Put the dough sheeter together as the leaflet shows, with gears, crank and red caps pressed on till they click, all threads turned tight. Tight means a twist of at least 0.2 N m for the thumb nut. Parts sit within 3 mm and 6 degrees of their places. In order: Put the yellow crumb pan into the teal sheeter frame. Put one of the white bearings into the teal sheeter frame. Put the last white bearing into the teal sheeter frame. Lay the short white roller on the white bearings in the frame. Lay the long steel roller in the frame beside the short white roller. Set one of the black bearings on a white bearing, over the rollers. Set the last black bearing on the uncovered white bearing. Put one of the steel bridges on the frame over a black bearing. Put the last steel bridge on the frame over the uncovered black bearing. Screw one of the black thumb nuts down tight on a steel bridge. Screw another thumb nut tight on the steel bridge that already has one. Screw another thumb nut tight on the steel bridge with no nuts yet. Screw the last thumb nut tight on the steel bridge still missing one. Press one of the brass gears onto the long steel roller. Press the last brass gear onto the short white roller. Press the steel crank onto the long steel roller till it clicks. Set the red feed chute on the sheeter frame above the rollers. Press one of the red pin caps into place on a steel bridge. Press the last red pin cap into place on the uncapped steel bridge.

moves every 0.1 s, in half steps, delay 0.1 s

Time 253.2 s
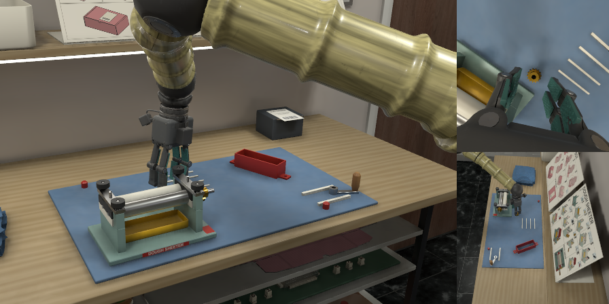C521 R470619516491599494566511575053e486508413

R498522500505498493500
R502502496
R504496496502500500500
R502496496
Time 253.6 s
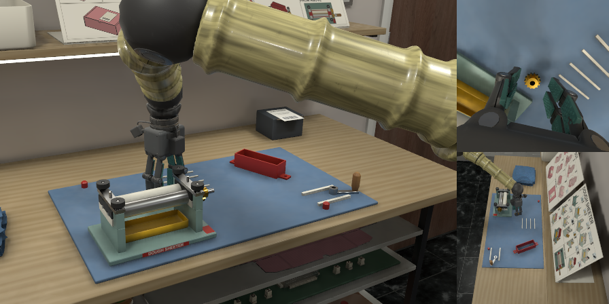C521 R468625516500600499564501577055e483516407

hold
hold
R502500502
hold
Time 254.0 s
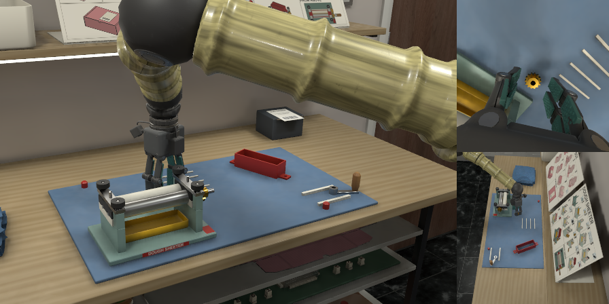C521 R468625516500600500564500577055e483516407

hold
hold
hold
R502496498
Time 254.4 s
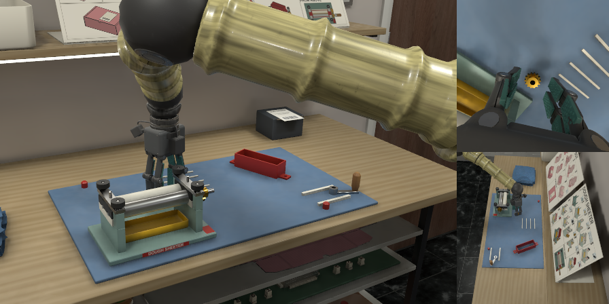C521 R468625516500600500564500577055e483516408

R502494496
hold
R498498498
hold
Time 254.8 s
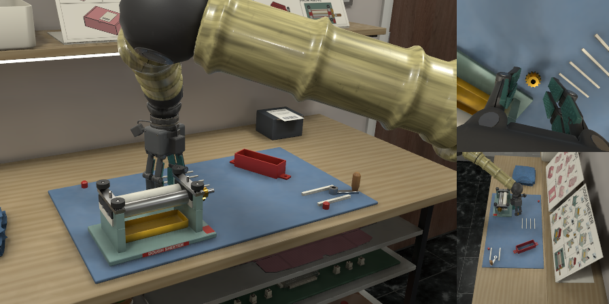C521 R468624516500600500564500577055e483516407

hold
R502508498500500500480
R502518498
R502520500
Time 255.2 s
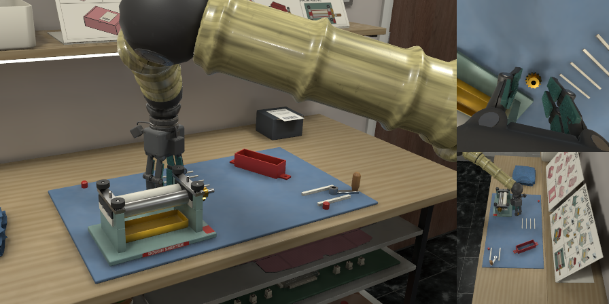C521 R468625516500600500564500577051e483516407

R500516500
R500510498
R502506498
hold
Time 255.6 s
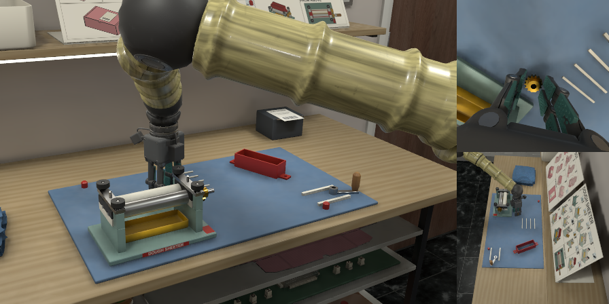C521 R468629516500600500564500577035e482518408

hold
R500498500500500500476
hold
hold
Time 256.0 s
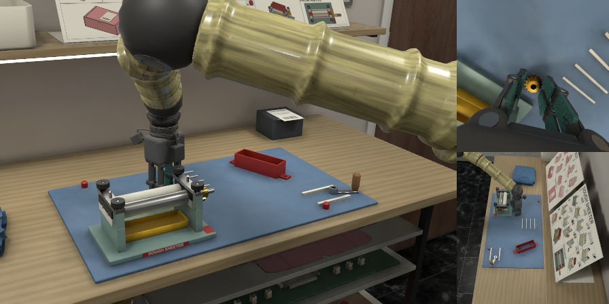C521 R468629516500600500564500577025e482518408

hold
hold
R502500498500500502492
hold
hold
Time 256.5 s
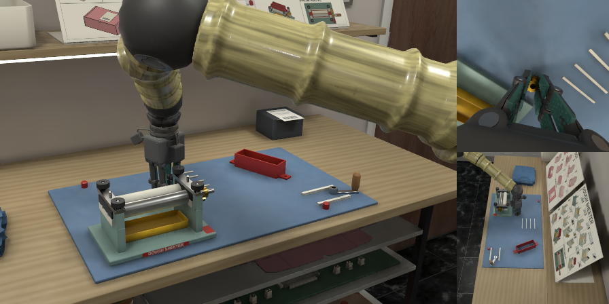C521 R468629516500600500564500577018e482518408

hold
R502484500496502502500e502492502
R506468499493504511500
R520466500486506524500
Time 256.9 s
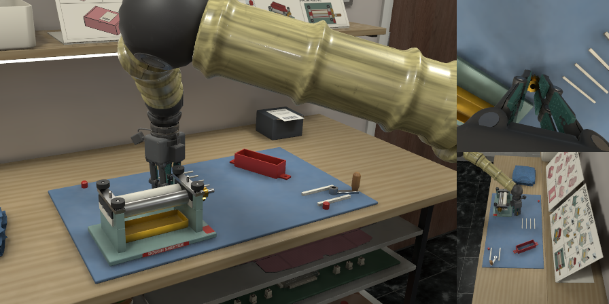C521 R468629516499600500564501577018e482517409

R534472502478508537500e541414582
R548480501469512550500e561402620
R556484498462514556500e582404650
R559486492456514559500e598420669
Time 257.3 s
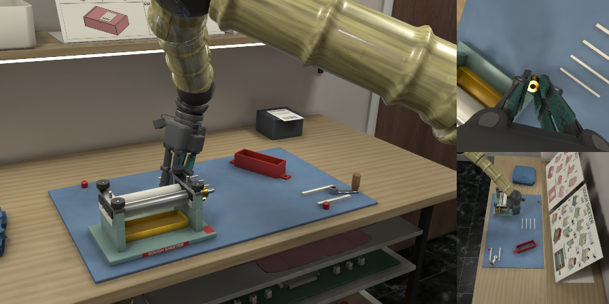C521 R474622516474595485565529570018e491500424

R559486486454514561500e607446674
R556486480452514561500e613474673
R556486476450510562500e614500667
R553486470450508560500e611526657
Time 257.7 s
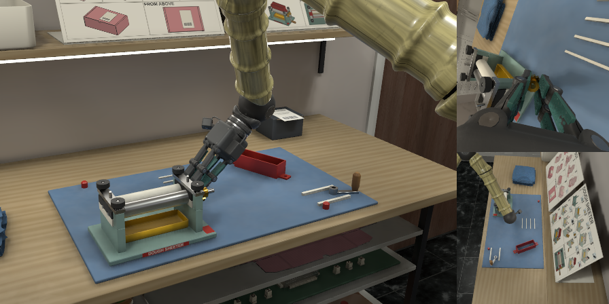C521 R485620514439571465552569550018e512488460

R551486470450506558500e604546644
R541486470453504551500e589556619
R527488471460502544500e570558591
R505490473473500531500
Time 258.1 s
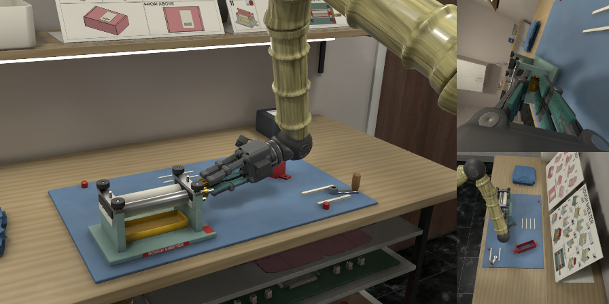C521 R496618508415524452519597517018e533495489

R489492475486498516500
R490492479497498506500
R498494484500500502500
hold
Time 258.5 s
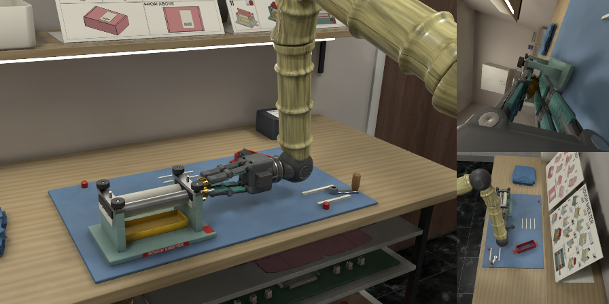C521 R495617505413500450500600499018e538499495

hold
hold
R501494492
R501496492
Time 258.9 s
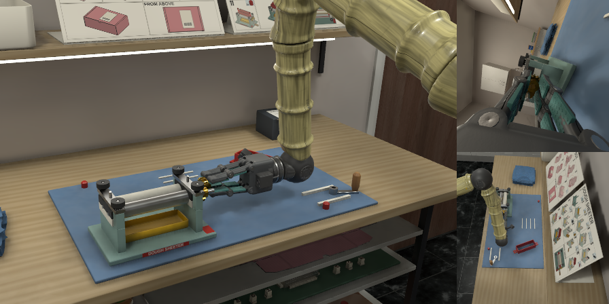C521 R496617504413500451500600499018e538498494

R501496492
R501498494
hold
hold
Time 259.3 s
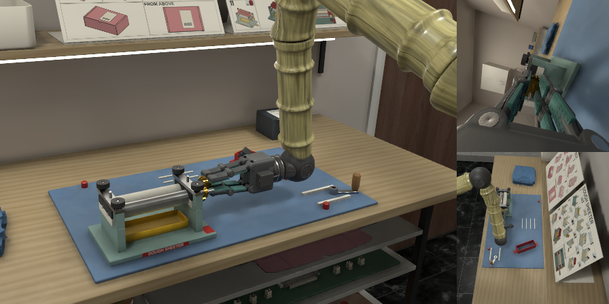C521 R496615502413500451500600500018e538497494

hold
hold
R496504500
R494504501
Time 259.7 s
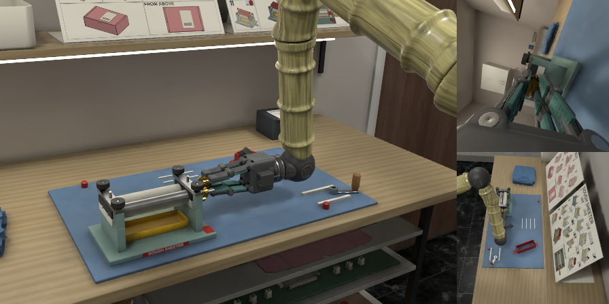C521 R496615502413500451500600499018e538498494

R492504499
R492504497
R492502497
R494502497
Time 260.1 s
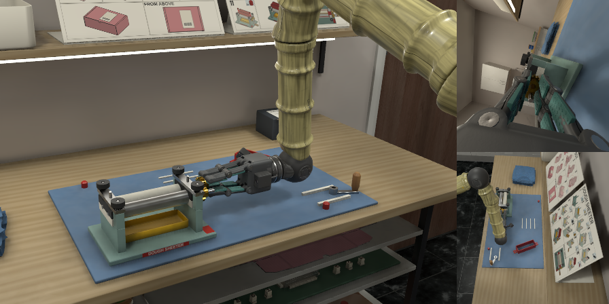C521 R494615501413500451500600499018e538499495

R489500495
R487500491
R500502500
hold
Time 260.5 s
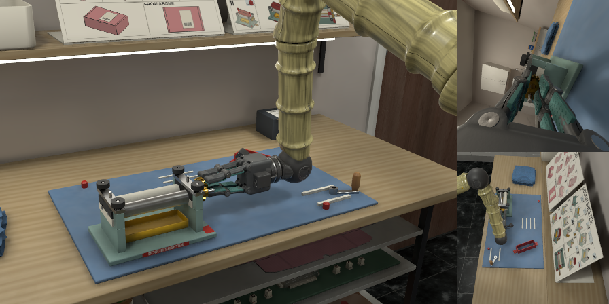C521 R494616501413500451500600499018e539499495

hold
R500496498
hold
hold
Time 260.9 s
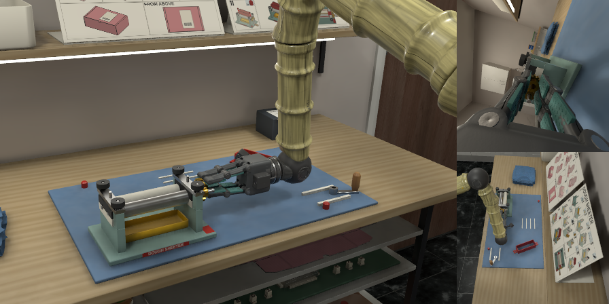C521 R494616501413500451500600499018e539500496

R504498498
R508498499
R508496499
hold
